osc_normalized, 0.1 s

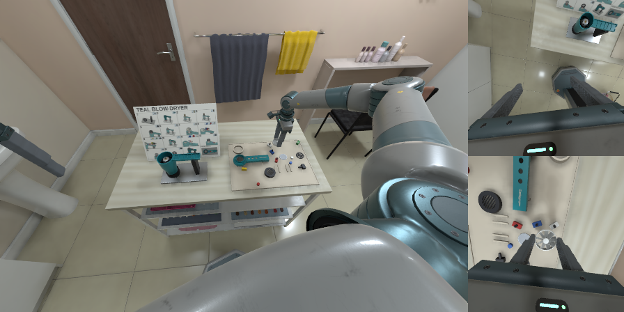R 594 -518 917, 0 0 -100, 94 -34 0, 57. L 463 327 1276, 0 0 -100, 0 -100 0, 128. Base. Head -24 52. Camera 123 -32 1576, 56 -25 -79, -40 -91 0

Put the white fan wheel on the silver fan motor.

[0.021, 0.144, 0.042, 0.000, 0.000, 0.000, 0.27, 0.000, 0.000, 0.000, 0.000, 0.000, 0.000, -1.00, 0.000, 0.000, 0.000, 0.000, 0.000]
